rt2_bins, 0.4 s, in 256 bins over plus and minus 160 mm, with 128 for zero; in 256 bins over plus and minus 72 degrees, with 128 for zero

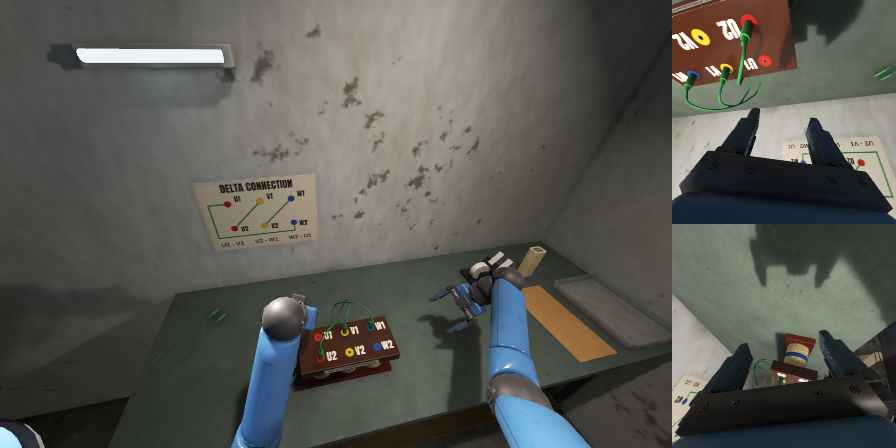R 640 -286 150, 3 58 -81, -83 -44 -34, 94. L 504 147 276, 61 6 -79, 5 99 12, 66. Base. Camera 118 10 839, 82 9 -56, 11 -99 0

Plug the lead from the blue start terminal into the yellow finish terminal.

0 128 128 128 128 128 128 0 118 187 67 131 151 112 11 128 128 128
